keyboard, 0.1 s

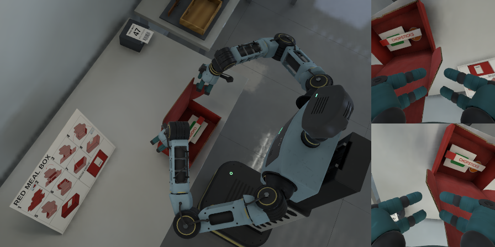R 217 1365 735, -27 96 1, -21 -5 -98, 26, tips 19 -24 109, 19 18 108, -19 18 108, -19 -20 109. L 72 1364 489, -14 96 23, -75 5 -66, 26, tips 19 24 109, 19 -18 109, -19 -18 109, -19 20 109. Base. Camera 1594, 10 92 37, 99 -11 0

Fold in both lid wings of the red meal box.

R> d2 f4 w7 k6 e2 x4 L> a5 f3 s5 i3 q2 l5 x4
